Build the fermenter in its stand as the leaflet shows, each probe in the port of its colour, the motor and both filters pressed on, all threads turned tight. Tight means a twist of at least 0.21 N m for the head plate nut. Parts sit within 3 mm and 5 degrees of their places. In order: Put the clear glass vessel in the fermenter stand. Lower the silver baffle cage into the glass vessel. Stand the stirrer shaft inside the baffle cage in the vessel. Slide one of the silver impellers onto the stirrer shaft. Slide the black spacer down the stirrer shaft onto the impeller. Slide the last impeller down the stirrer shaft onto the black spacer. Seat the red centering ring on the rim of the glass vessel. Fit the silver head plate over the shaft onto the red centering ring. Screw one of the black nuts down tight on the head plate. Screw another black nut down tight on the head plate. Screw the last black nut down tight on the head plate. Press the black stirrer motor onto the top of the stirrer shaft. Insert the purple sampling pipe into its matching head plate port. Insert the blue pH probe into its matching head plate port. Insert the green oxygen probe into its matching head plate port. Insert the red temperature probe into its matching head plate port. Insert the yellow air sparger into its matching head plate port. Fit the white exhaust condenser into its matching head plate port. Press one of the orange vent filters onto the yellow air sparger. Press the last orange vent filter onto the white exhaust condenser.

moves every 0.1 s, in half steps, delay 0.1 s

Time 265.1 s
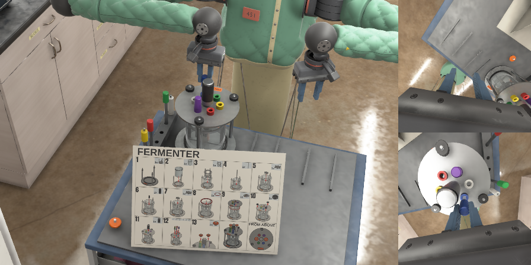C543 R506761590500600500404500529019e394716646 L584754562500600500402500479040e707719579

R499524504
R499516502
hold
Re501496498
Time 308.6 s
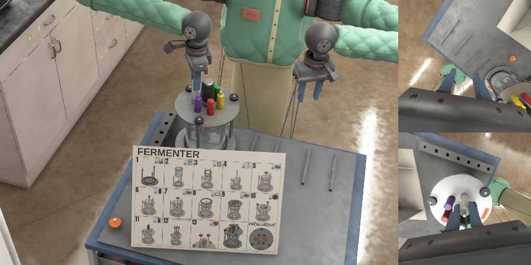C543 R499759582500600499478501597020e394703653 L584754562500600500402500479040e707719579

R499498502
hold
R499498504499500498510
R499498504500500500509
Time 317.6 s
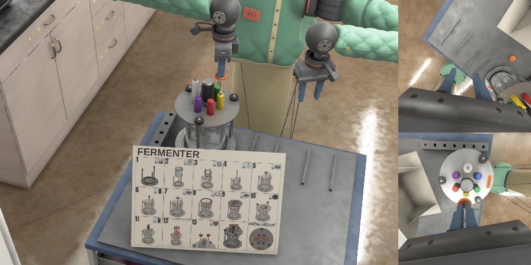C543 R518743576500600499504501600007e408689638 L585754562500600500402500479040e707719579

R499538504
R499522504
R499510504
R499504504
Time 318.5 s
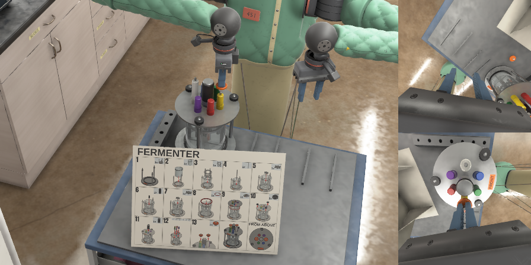C543 R519752576500600500504500600007e408694636 L584754562500600500402500479040e707719579

R499502502
R499506502
R497508503
R497508503
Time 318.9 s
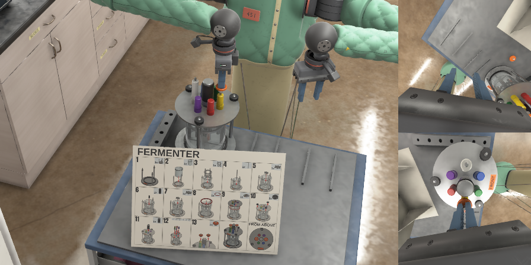C543 R519753576500600500504500600007e407695636 L584754562500600500402500479040e707719579

R499508504
R499508504
R499508502
R499506502
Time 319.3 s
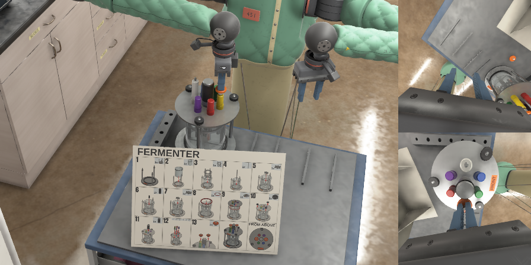C543 R519755576500600500504500600007e407695636 L584754562500600500402500479040e707719579

R499504502
R499498502
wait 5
R499506504
R499514504
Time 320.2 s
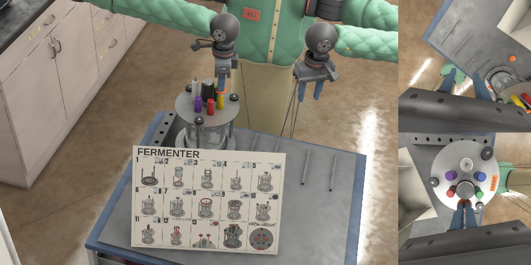C543 R519756576500600500504500600007e407696636 L584754562500600500402500479040e707719579

R499516502
hold
hold
R499520502
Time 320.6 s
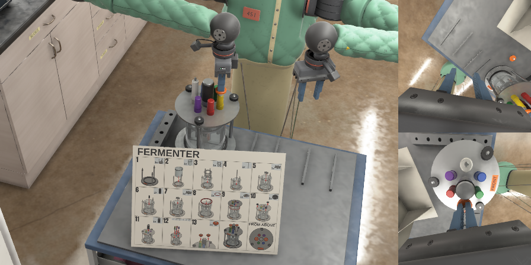C543 R519756576500600499504501600007e407696636 L584754563500600500402500479040e707719579

R499526502
R499530502
R499532502
hold
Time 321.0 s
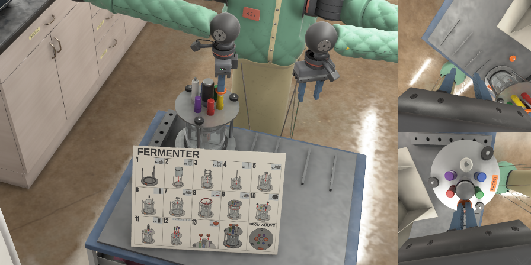C543 R519756576500600499504501600007e407697635 L584754563500600500402500479040e707719579

hold
R499526502
R499518502
R499510502
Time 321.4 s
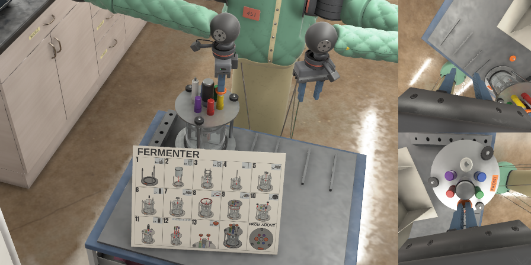C543 R519756576500600500504500600007e407697635 L584754562500600500402500479040e707719579

R499504502500500500511
R499502504
hold
hold
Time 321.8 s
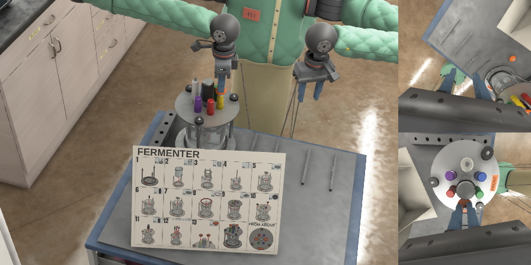C543 R519756576500600500504500600017e407697635 L584754562500600500402500479040e707719579

R499500504 L497498503
R499486504 L483504498
R497464503 L465512493500500500497
R492436500 L442522484
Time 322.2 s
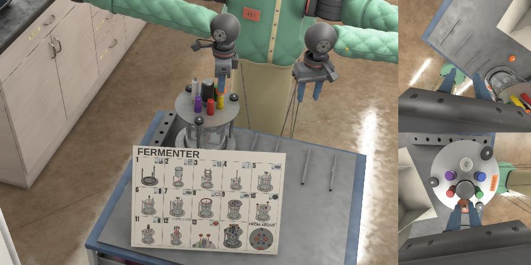C543 R519755576500600500504500600018e407696636 L583754562500600500402500479040e706719578

R483426496500496500503 L426530476
R454444481500492500500 L414534473e418508447
R425474466500488500506e474514525 L408536472498498501496
R411500459500486500500e468528527 L408536472
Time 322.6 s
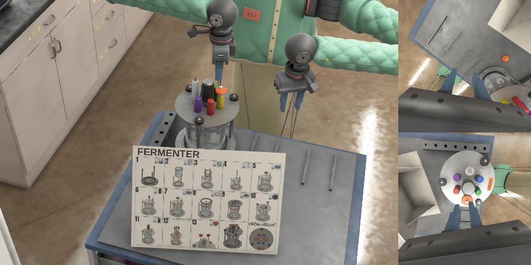C543 R512742572500600500500500600024e404693642 L566762556500600500402500479033e687720566

R408512458500486500503e471534522 L410536472
R411514459500484500500e474536519 L412536471
R413512459498484501503e476532519 L414536471500500500496
R412514457498484501500 L412536471
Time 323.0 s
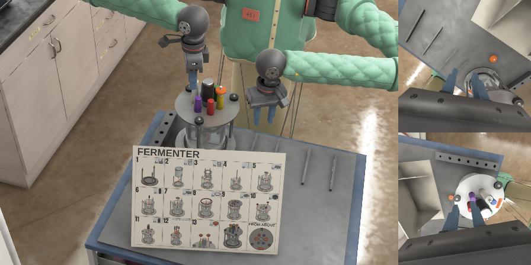C543 R494744564501600501490499599027e399698647 L548770550500600500402500478033e673722560

R413514459500486500503 L412536471
R412514457499486502500 L412538471
R414514456499484502503 L418540472499500502497
R414514456498484501500 L432556476e428536484
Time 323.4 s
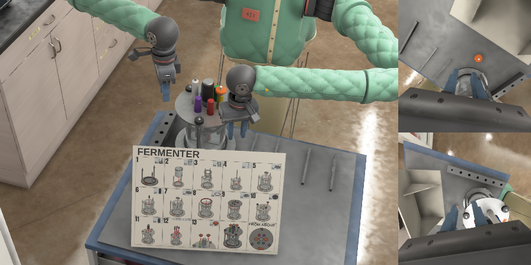C543 R474748554501600500478500598033e394704652 L528778544501600501402501478029e653727553

R417514458500486500500 L450572482498498501500e441540488
R424512462501488502500 L477576490e463544493
R433510466499488502504 L496578499e481548497
R449504472498490501500 L504560501
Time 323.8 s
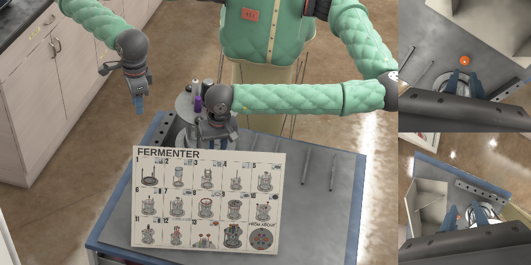C543 R452752544501600501466499594040e391709655 L516796539501600500403501477026e642736551

R462504481498494501500e505510486 L505548503
R474500488499496502500e507502486 L502530501
R484500494499496502500 L501518502
R493498498500498500500 L503508503
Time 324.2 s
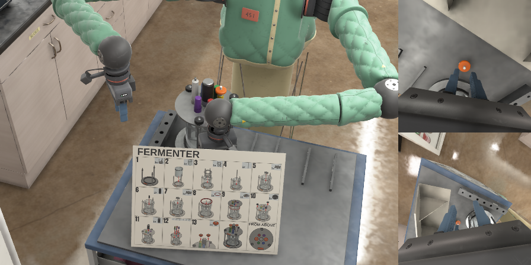C543 R444753540500600500462500593040e391709655 L516805539500600500403500477026e642739551

R498496499 L502502501
L502500501
hold
hold
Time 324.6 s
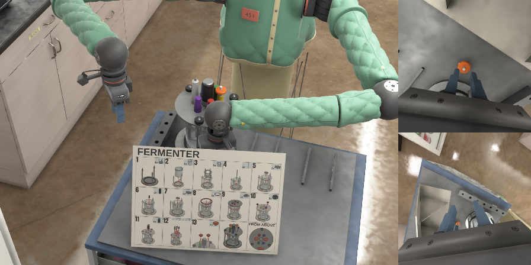C543 R443753539500600500461500592040e391709655 L516807539500600500403500477026e641740551

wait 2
R505496503 L504496501
R506496500
R506496500 L504496501
hold
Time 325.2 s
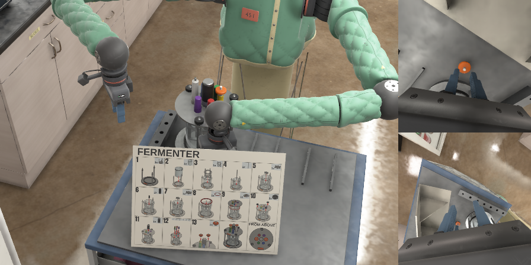C543 R443753539500600500461500592040e391709655 L516807539500600500403500477026e642740551

hold
L503508503
L503520503
L502528501
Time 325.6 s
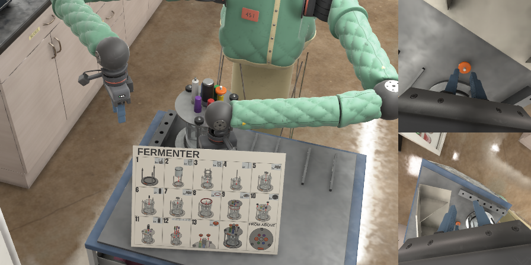C543 R443753539500600500461500592040e391709655 L516808539500600500403500477026e642742551

L502530501501502502500
L502526501
L502518501
hold
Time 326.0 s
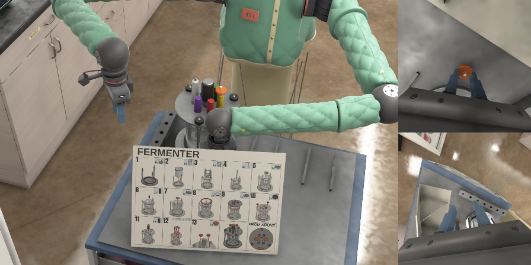C543 R443753539500600500461500592040e391709655 L516815539500600500402500478026e642745551

hold
L501498502500500500474
hold
hold
